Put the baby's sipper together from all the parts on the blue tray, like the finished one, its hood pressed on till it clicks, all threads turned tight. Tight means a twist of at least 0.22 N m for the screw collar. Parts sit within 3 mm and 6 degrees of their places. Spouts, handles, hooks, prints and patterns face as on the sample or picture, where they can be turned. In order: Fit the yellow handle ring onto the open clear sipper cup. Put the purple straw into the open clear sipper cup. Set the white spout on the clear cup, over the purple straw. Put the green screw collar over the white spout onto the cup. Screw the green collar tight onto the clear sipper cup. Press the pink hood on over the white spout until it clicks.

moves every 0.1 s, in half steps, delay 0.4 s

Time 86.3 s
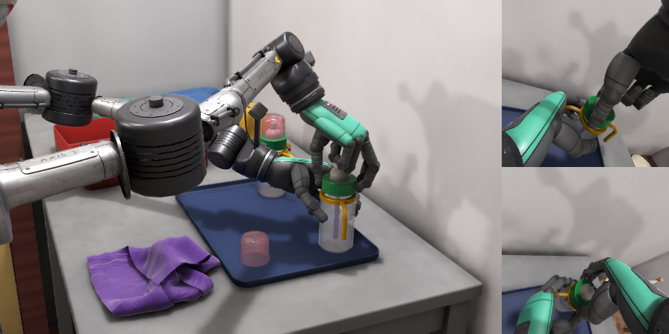C522 R539597486501600499594499467046t508515624i525573625m507577626r490543556l478542551e477557418 L538611486546543422414499449049t513487624i521424626m505421626r488423622l473426610e417580543

hold
Rt510516498i498493499m499491498 Lt503485499i499508499m500506499r500503499
R500500500499504502500t499500500i500499500m500499500 Lt500501500i500501500m500501500r500501500
Rt499499500i500501500m500501500 Lt500501500i500499500m500499500r500499500l500499500
R498500499500502500500t500499500i500502500m500502500 Lt500501500i500498500m500498500r500498500l500498500
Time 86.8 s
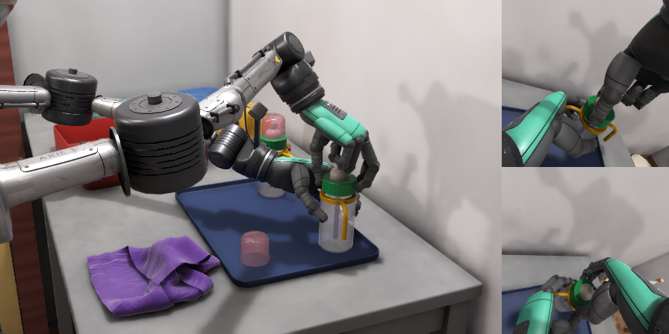C522 R539597486501600499594499467046t510514624i525574625m507577626r490543556l478542551e477557418 L538611486546543422414499449049t513486624i521423626m505421626r488423622l473426610e417580543

Rt501499500i500503500m500502500 Lt500501500i500497500m500497500r500497500l500497500
Rt501498500i500503500m500502500 Lt500501500i500497500m500497500r500497500l500496500
R500500500500500500500t503494500i499510500m500508500r500500503l500499503 L501498498500498500500t500506500i500491500m500493500r500491500l500487500
R500500500500498500500t504491500i499513500m499512499r500499504 L499496502t501510500i500489500m499491500r500489500l500485499
R500500500500496500500t505493501i499510500m499508500r500498507l501498506 L488486518t501507500l500489498
R500498500500496500500t503497501i499504500m500502500l501499503 L475476541t501502500m499497499
